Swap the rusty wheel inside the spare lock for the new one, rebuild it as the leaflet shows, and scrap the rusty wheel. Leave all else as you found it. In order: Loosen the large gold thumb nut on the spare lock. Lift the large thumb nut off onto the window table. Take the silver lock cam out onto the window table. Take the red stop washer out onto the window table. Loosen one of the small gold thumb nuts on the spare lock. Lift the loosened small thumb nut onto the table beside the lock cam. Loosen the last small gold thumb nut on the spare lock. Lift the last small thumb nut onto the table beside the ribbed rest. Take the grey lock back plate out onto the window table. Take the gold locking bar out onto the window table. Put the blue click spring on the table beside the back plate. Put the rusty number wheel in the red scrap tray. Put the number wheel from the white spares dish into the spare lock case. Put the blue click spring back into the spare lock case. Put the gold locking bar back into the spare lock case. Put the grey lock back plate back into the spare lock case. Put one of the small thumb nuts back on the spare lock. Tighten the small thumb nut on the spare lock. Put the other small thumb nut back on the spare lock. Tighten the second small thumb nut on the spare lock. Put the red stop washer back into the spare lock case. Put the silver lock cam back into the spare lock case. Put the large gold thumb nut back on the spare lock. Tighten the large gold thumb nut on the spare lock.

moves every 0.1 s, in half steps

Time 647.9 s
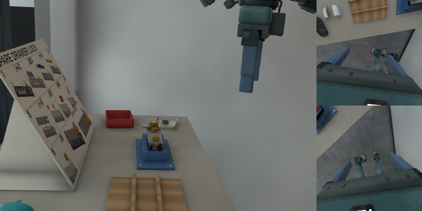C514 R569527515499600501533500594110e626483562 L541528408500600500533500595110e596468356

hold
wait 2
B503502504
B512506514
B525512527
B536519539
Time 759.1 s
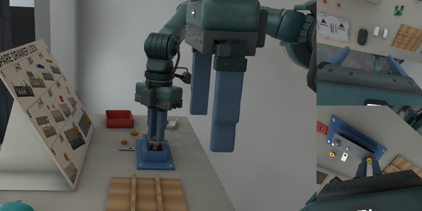C514 R502574462499600500580501440015e534493525 L515528343500600500494500600110e585468316

R501500502500392500500
R501500502500392500500
R501500502500392500500e501506504
R501500502500392500500
R500500503500392500500
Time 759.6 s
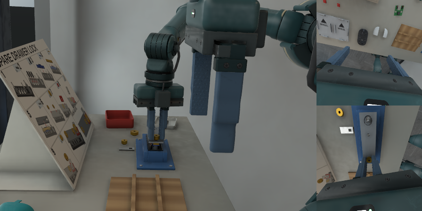C514 R502574462499600500593501537015e534495526 L515528343500600500494500600110e585468316

R500500503500390500500e501506504
R500500503500390500500
R501502502500390500500
R500502500500392500500e499502498
R500502500500392500500
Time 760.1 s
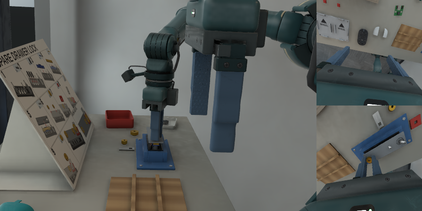C514 R502574462500600500515500599015e534497527 L515528343500600500494500600110e585468316

R498500501500392500500
R500500503498392501500
R501500502498390501500
R501500502500398500500e500502500
R500500500500438500500
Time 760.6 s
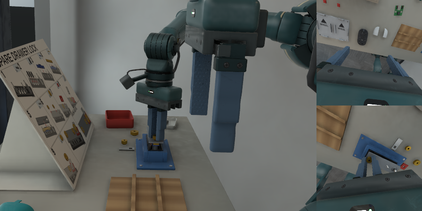C514 R502574462500600500425500566015e534499527 L515528343500600500494500600110e585468316

R500500500500478500500
hold
hold
R500500500500500500510
R500500500500500500507
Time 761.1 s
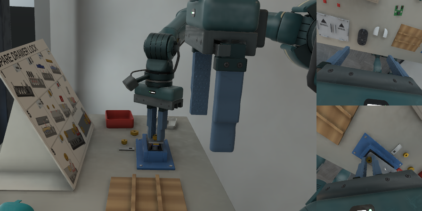C514 R502574462499600500419500558021e534499527 L515528343500600500494500600110e585468316

hold
hold
R500500500500508500500
R500500500500546500500
R500500500500586500500
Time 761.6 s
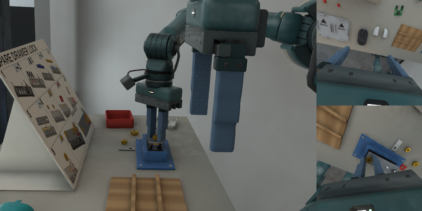C514 R502574462499600500435500576022e534499527 L515528343500600500494500600110e585468316

R500500500500606500500e499492496
R500500500500608500500
R500500500499608498500
R500500500499608498500
R500500500502608499500e499492496
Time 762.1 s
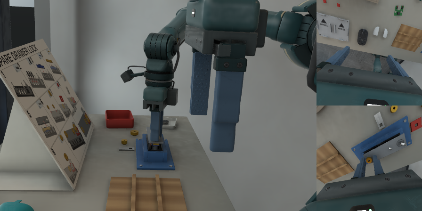C514 R502574462500600500521500598022e534498527 L515528343500600500494500600110e585468316

R500500500502608499500
R500500500500610500500
R500500500500610500500e502488499
R500500500500608500500
R500500500500608500500
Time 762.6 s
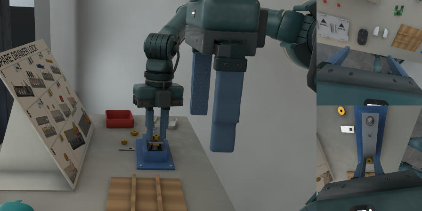C514 R502574462500600500597500523022e534495526 L515528343500600500494500600110e585468316

R500500500500608500500
R500500500500608500500e499488493
R500500500500608500500
R500498500500610500500
R500500500499608498500
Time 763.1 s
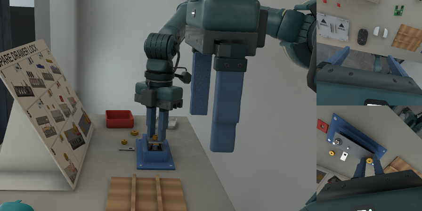C514 R502574462499600500577501436022e534493525 L515528343500600500494500600110e585468316

R500500500499608498500e501488494
R500500500502608499500
R500500500502610499500
R500500500500610500500
R500500500500610500500
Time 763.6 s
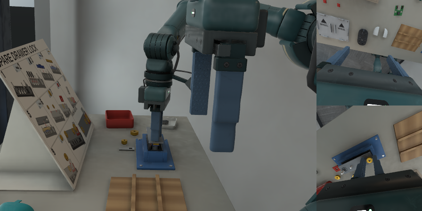C514 R502574462499600500475499403022e534490524 L515528343500600500494500600110e585468316

R500500500502608499500e500484490
R500500500502608499500
R500500500500608500500
R502500499500608500500
R500500500500610500500e501482489
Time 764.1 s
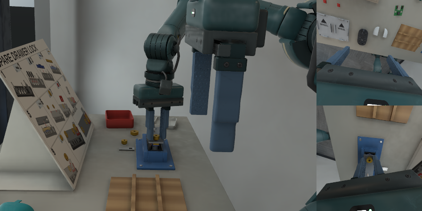C514 R502574462499600500404499472022e534487522 L515528343500600500494500600110e585468316

R500500500500602500500
R500500500500562500500
R500500500500522500500
hold
hold
R500500500500500500478
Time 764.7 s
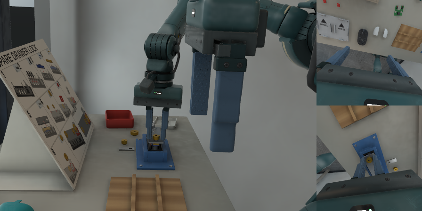C514 R502574462499600500401499510022e534484521 L515528343500600500494500600110e585468316

hold
hold
hold
R500500500499492498500
R500500500500454500500
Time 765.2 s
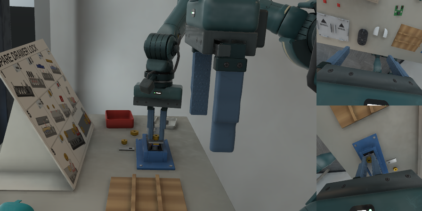C514 R502574462499600500400499509015e534485521 L515528343500600500494500600110e585468316

R500500500500412500500
R500500500500394500500
R500500500500392500500e499510506
R501500502500392500500
R503500500500392500500
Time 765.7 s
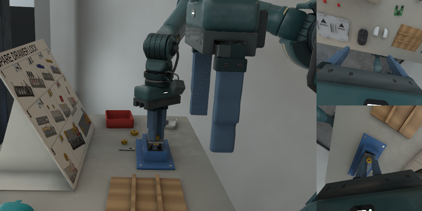C514 R502574462500600500434500425015e534488523 L515528343500600500494500600110e585468316

R503500500500390500500
R501500502500392500500
R501500502500392500500e501508507
R501500502500392500500
R501500502500390500500
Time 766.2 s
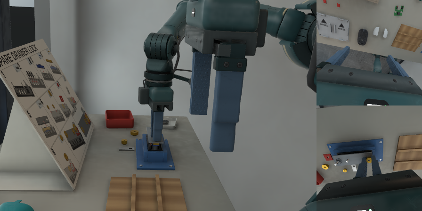C514 R502574462499600500530501405015e534491524 L515528343500600500494500600110e585468316

R501500502499390498500
R501500502499390498500e501506504
R501500502500392500500
R501500502500392500500
R501500502500392500500
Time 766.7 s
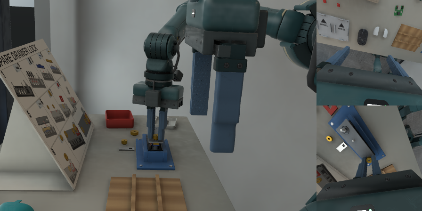C514 R502574462499600500594501467015e534494525 L515528343500600500494500600110e585468316

R501500502500392500500e501506504
R501500502500390500500
R500500503500390500500
R500500503499392498500e501506504
R500500503500392500500
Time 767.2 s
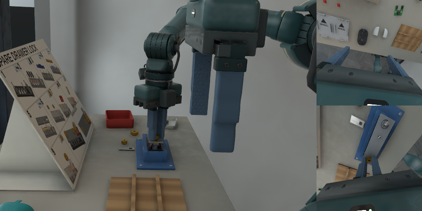C514 R502573462500600500570500572015e534496526 L515528343500600500494500600110e585468316

R501500502500392500500
R501500502500390500500
R498500501500390500500e499502498
R500500500500392500500
R500500500500392500500
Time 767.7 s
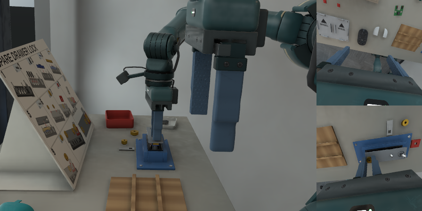C514 R502574462500600500475500597015e534498527 L515528343500600500494500600110e585468316

R501500502500390500500
R500500500500398500500e500500500
R500500500500438500500
R500500500500478500500
hold
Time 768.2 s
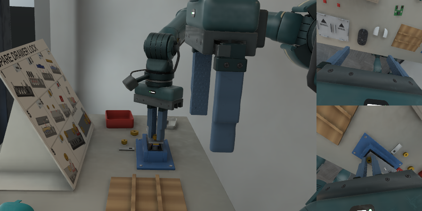C514 R502574462499600500419499558015e534498527 L515528343500600500494500600110e585468316

hold
R500500500499500498510
R500500500499500498507
hold
hold
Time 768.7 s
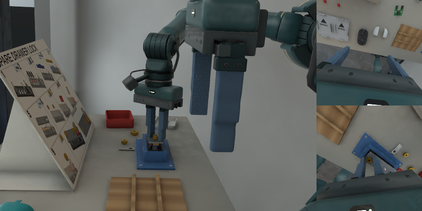C514 R502574462500600500419500558022e534499527 L515528343500600500494500600110e585468316

R500500500500508500500
R500500500500546500500
R500500500500586500500
R500500500500604500500
R500500500500608500500e500490497
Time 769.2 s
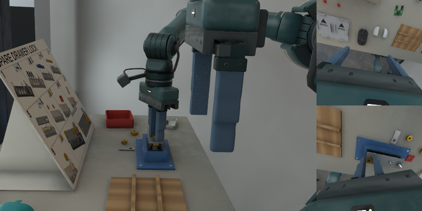C514 R502574462500600500460500592022e534499527 L515528343500600500494500600110e585468316

R500498500502610499500
R500498500502610499500
R500500500500608500500
R500500500500608500500
R500500500500610500500e500490497
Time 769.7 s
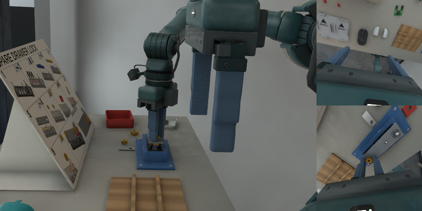C514 R502573462500600500558500581022e534497527 L515528343500600500494500600110e585468316

R500500500500610500500
R500500500500608500500
R500500500500608500500e500490497
R500500500500608500500
R500500500500608500500
